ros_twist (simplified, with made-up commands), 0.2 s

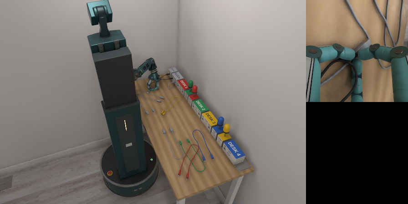R 256 -320 8, -40 49 -78, 42 85 32, 9, tips 0 -13 137, 10 6 137, -12 7 136. Base. Camera -1259 141 1287, 71 -23 -67, -34 -94 -4

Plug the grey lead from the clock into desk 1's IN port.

twist: {linear: {x: 0.000, y: 0.000, z: 0.000}, angular: {x: 0.00, y: 0.00, z: 0.00}}
gripper: {position: 0.000}
thumb: {thumb_x: 0.000, thumb_y: 0.011, thumb_z: -0.012}
index: {index_x: -0.018, index_y: -0.004, index_z: -0.017}
middle: {middle_x: 0.017, middle_y: -0.009, middle_z: -0.019}
cmd_vel: {linear: {x: 0.000, y: 0.000}, angular: {z: 0.00}}
